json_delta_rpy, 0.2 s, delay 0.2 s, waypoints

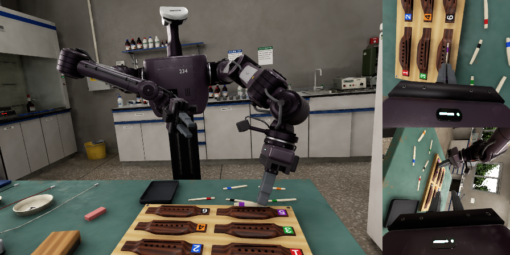R 524 37 175, 87 38 -32, 23 26 94, 25. L 741 188 47, 15 -36 -92, -96 16 -21, 2. Camera 1221 40 314, -98 1 -19, 2 100 -8

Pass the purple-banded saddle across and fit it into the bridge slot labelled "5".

{"right": {"position": {"x": 0.0, "y": 0.2, "z": 0.0}, "rotation": {"roll": 0.1, "pitch": 0.0, "yaw": 0.1}}, "left": {"position": {"x": 0.7, "y": 0.3, "z": -1.2}, "rotation": {"roll": 0.5, "pitch": 0.3, "yaw": 0.5}, "grip": 0.00}}
